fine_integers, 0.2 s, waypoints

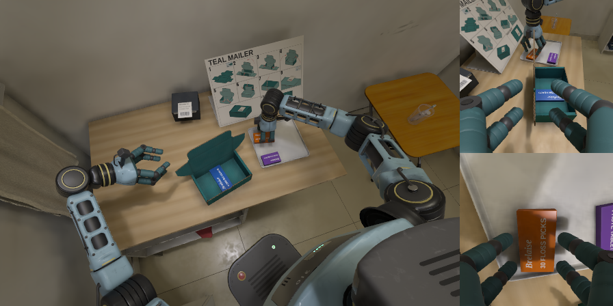R 531 -302 844, 0 0 -100, -83 55 0, 47, tips 18 -33 131, 19 31 131, -19 31 131, -19 -31 131. L 568 119 1077, -11 -86 -50, -99 13 0, 30, tips 19 23 131, 19 -23 131, -19 -24 132, -19 23 131. Base. Camera 225 118 1701, 34 -26 -90, -62 -79 -1
53149,-30170,84353,14858,-27650,24,4743,1846,-3272,13085,1857,3091,13063,-1857,3118,13061,-1857,-3096,13061,56810,11897,107651,14634,-16644,8520,2991,1854,2334,13096,1857,-2277,13074,-1857,-2369,13155,-1857,2309,13081,0,0,0

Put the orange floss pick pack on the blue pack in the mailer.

53085,-30100,82040,14926,-27648,-101,5399,1845,-3520,13117,1857,3509,13087,-1857,3537,13104,-1857,-3515,13104,56778,11971,107678,14629,-16644,8527,2995,1854,2264,13116,1857,-2314,13112,-1857,-2361,13160,-1857,2319,13077,7,4,0
